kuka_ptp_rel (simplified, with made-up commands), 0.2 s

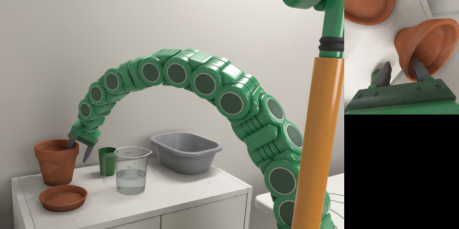R joints -18 13 -10 18 14 14 65, 750 386 111, 43 17 -88, 53 75 41, 58. Camera -425 695 529, 84 -50 -21, -51 -86 5

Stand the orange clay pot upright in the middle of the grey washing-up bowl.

PTP_REL {A1 0.52, A2 0.64, A3 -0.36, A4 -0.50, A5 -0.20, A6 -0.02, A7 0.61}
